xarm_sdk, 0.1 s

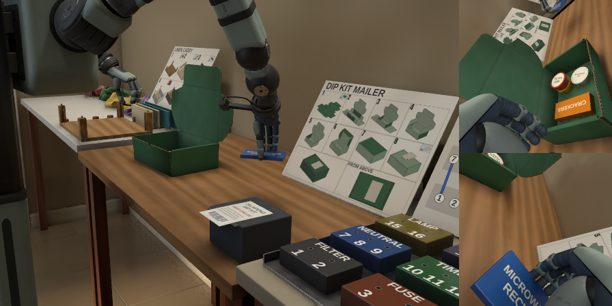R 409 -359 928, 1 -1 -100, 76 65 0, 52, tips 12 5 104, 18 70 106, 3 70 105, -10 69 103. L 356 257 981, 8 -10 -99, -57 81 -13, 20, tips 13 -23 104, 17 -55 105, 3 -56 106, -11 -56 102. Base. Camera -296 -1170 1198, 58 78 -25, 80 -60 0
right.set_servo_cartesian([409.4, -358.9, 927.9, 180.0, 0.7, 130.3])
right.set_gripper_position(552)
right.move_thumb(12.4, 4.8, 104.4)
right.move_index(17.7, 69.7, 105.5)
right.move_middle(3.1, 69.8, 105.3)
right.move_ring(-10.2, 69.3, 102.6)
left.set_servo_cartesian([356.3, 256.8, 981.2, -172.5, 0.2, -144.6])
left.set_gripper_position(210)
left.move_thumb(12.7, -23.0, 104.2)
left.move_index(17.4, -55.3, 105.0)
left.move_middle(3.1, -55.7, 105.6)
left.move_ring(-10.8, -56.1, 102.2)
base.move(0.0, 0.0, 0.0)

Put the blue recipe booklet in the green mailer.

right.set_servo_cartesian([412.4, -302.5, 930.2, 179.8, 0.6, 136.3])
right.set_gripper_position(398)
right.move_thumb(12.0, 25.8, 102.5)
right.move_index(17.5, 57.2, 104.3)
right.move_middle(3.3, 63.0, 104.3)
right.move_ring(-10.2, 65.9, 102.3)
left.set_servo_cartesian([356.5, 256.8, 981.1, -172.5, 0.2, -144.6])
left.set_gripper_position(208)
left.move_thumb(13.1, -23.3, 104.9)
left.move_middle(3.1, -55.6, 105.6)
left.move_ring(-10.8, -56.5, 102.2)
